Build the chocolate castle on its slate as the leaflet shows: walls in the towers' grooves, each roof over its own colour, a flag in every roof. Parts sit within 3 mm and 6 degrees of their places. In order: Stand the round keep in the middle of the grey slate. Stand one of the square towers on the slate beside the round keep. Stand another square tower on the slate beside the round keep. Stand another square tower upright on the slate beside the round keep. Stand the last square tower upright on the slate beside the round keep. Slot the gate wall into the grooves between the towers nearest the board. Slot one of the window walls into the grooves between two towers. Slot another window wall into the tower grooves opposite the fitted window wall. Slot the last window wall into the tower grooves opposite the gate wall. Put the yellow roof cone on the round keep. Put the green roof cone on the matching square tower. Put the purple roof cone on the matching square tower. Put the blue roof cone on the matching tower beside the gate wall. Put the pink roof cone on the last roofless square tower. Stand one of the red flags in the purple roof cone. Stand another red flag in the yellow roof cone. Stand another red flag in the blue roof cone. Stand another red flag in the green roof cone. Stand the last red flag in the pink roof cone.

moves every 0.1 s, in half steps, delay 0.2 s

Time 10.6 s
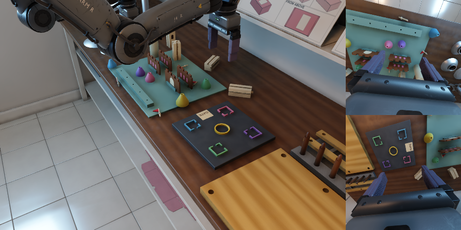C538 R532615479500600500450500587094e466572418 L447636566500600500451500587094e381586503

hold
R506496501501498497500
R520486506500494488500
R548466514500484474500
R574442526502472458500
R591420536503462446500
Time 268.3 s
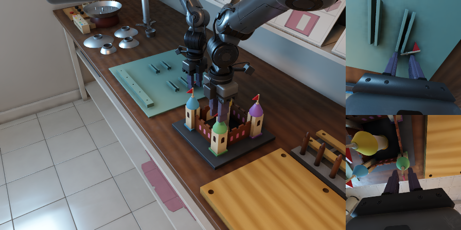C538 R525645436500600500553500415027e550531380 L513682534500600500581500558032e484554574

L499500498500500500481
hold
hold
hold
hold
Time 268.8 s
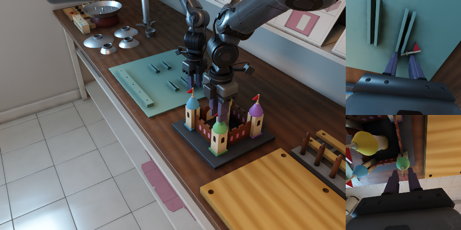C538 R525645436500600500553500415027e550531380 L512682534500600500581500558027e484554574

hold
hold
L501500502500500500493
L500500500500500500504
hold
L500500500
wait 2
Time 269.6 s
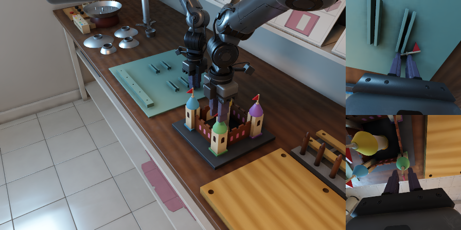C538 R525645436500600500553500415027e550531380 L512682534500600500581500558017e484554574

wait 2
L500492500
L502482499
L507474500
L514470496
L528486491
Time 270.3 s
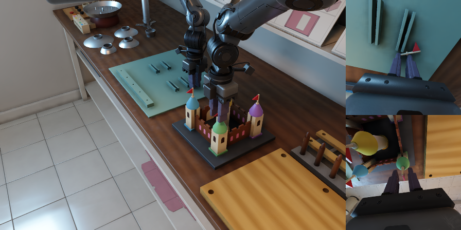C538 R525645436500600500553500415027e550531380 L513679534500600500581500558017e483553575

L536506489
L525520491
L509524496
L501520502
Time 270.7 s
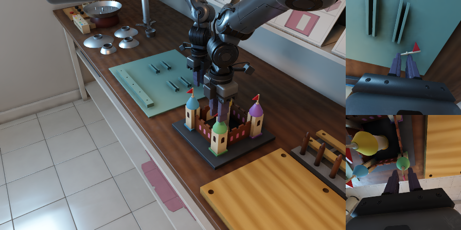C538 R526645435500600500553500415027e550531380 L519678532500600500581500558017e487554572

L501512502
L500506500
hold
hold
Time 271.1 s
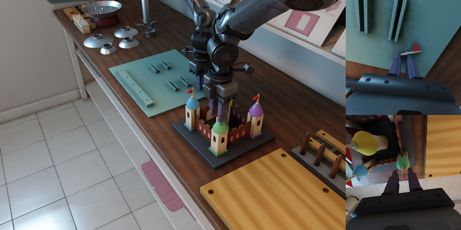C538 R525645436500600500553500415027e550531380 L519681532500600500581500558017e487555571

hold
L500500500500500500512
hold
hold
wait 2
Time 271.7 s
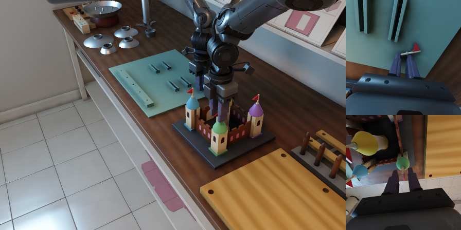C538 R525645436500600500553500415027e550531380 L519682532500600500581500558029e487556570

hold
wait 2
L500490500
L501478502500502500500
L499470503498516501500
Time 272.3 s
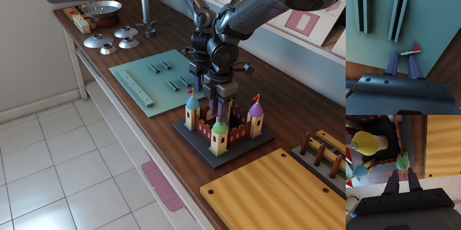C538 R525645435500600500553500415027e550531380 L519681532500600500581500558029e487555571

L499468503497534502500e510470512
L498474504497556502500
L499480506494574502500
L495486508492582503500
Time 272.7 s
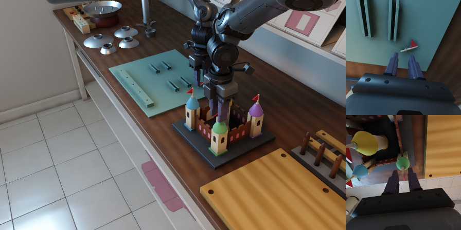C538 R526645436500600500553500415027e550531380 L519674533499600498593502536029e488549574

L496486512491584501500
L496490512488582500500e513470506
L496496512490576499500e507484503
L497508507492560498500e496504501
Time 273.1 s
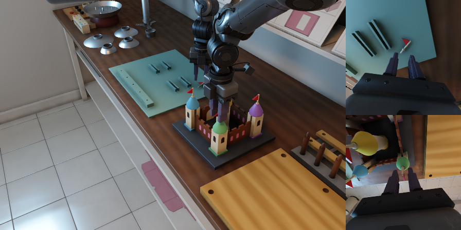C538 R525645436500600500553500415027e550531380 L518672535495600493597503474029e490544575

L494520502494540499500
L497520499497520499500
L500512500
L500506500
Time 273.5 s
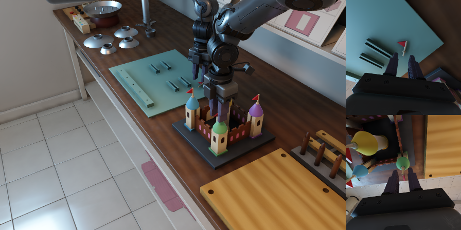C538 R525645435500600500553500415027e550531380 L518674536493599490583500444029e491545574

hold
L500500500
hold
hold
L500494500
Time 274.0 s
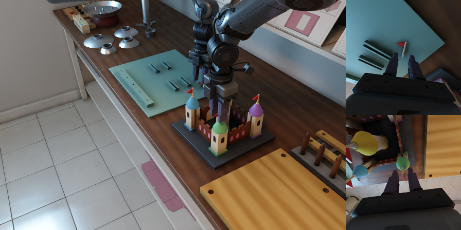C538 R525645436500600500553500415027e550531380 L517675536493599490583500444029e491545574

L500488500503500498500
L499486498508498495500
L497488495512498492500
L498502494510500493500
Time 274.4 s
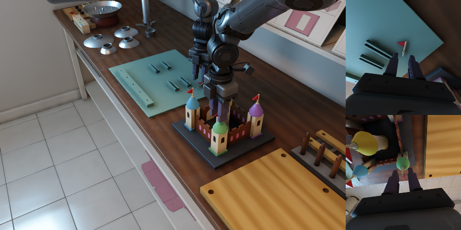C538 R525645436500600500553500415027e550531380 L517673536495600493583500445029e490544575

L498518497507500496500
L499524498
L499522498
L503526501
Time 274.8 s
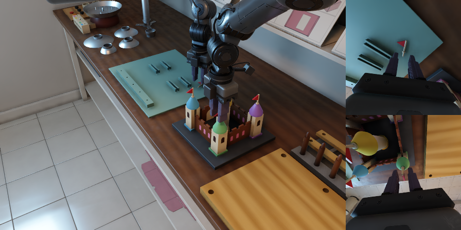C538 R525645435500600500553500415027e550531380 L517676535499600499583500445029e491546573

L500530500
L497524499
L500514500
hold
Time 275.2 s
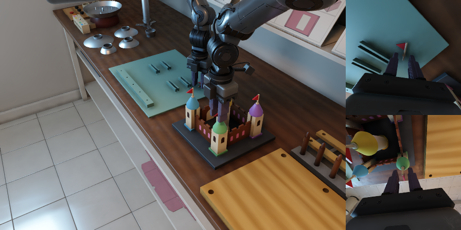C538 R525645435500600500553500415027e550531380 L517681535499600499584500445029e491550571

hold
L500500500500500500478
hold
hold
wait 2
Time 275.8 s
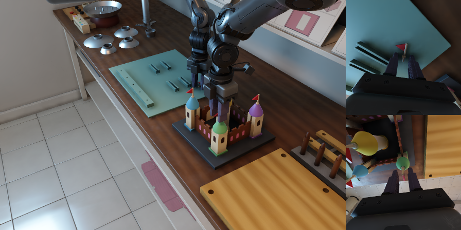C538 R525645436500600500553500415027e550531380 L517682535499600498583500445029e491551570

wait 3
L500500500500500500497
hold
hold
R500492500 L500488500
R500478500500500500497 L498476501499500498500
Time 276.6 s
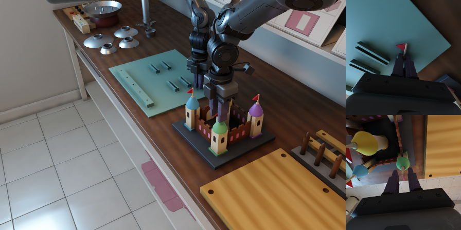C538 R525645436500600500553500415027e550531380 L517682535499600498583500445009e491551570

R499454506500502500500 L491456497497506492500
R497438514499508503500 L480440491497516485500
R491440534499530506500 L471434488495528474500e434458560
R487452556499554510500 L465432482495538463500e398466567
